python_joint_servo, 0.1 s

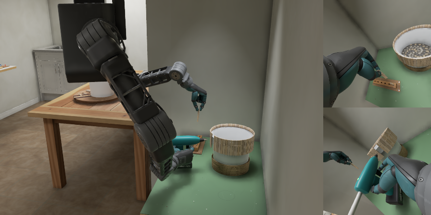R joints 35 31 -110 82 -100 -49 -123, 349 34 126, 4 100 -7, 100 -4 -5, 34, tips 14 16 124, 14 84 125, 6 45 62, -10 43 56. L joints 2 31 -24 123 3 -83 48, 465 215 247, 1 -2 -100, -97 -23 0, 0, tips 15 -39 124, 16 -54 125, 7 -45 63, -10 -43 56. Torso joints 665. Camera 137 -1215 735, 9 95 -31, 99 -10 -2
right.servo_j([0.606, 0.544, -1.916, 1.426, -1.742, -0.847, -2.141])
right.gripper.move(0.034)
right.move_thumb(0.014, 0.016, 0.124)
right.move_index(0.014, 0.084, 0.125)
right.move_middle(0.006, 0.045, 0.062)
right.move_ring(-0.010, 0.043, 0.056)
left.servo_j([0.036, 0.543, -0.425, 2.148, 0.058, -1.446, 0.841])
left.gripper.move(0.000)
left.move_thumb(0.015, -0.039, 0.124)
left.move_index(0.016, -0.054, 0.125)
left.move_middle(0.007, -0.045, 0.063)
left.move_ring(-0.010, -0.043, 0.056)
torso.move(0.665)

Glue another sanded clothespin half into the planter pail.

right.servo_j([0.606, 0.546, -1.916, 1.428, -1.741, -0.847, -2.142])
right.gripper.move(0.019)
right.move_thumb(0.017, 0.026, 0.123)
right.move_index(0.016, 0.073, 0.124)
left.servo_j([0.078, 0.452, -0.463, 2.152, -0.069, -1.602, 0.952])
left.move_thumb(0.016, -0.050, 0.119)
left.move_index(0.018, -0.043, 0.121)
left.move_middle(0.007, -0.044, 0.063)
left.move_ring(-0.010, -0.042, 0.056)
